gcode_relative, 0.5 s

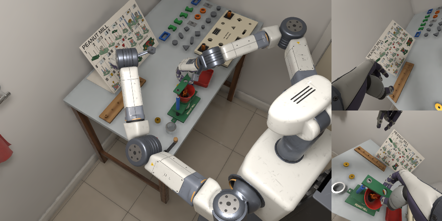R 562 -142 221, 0 0 -100, 98 19 0, 27, tips 15 26 124, 24 69 125, 6 69 125, -10 42 56, -22 42 51. L 729 43 302, 0 0 -100, -94 33 0, 16, tips 15 -25 125, 15 -69 126, 6 -43 74, -10 -40 66, -21 -39 59. Base. Camera 45 480 1268, 38 -36 -85, -71 -70 -2

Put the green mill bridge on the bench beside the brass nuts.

T1 G91 G1 X18.1 Y65.0 Z13.0 A0.2 B0.0 C-7.3 S12.6
T2 G91 G1 X0.0 Y0.0 Z0.0 A0.0 B0.0 C0.0 S15.5
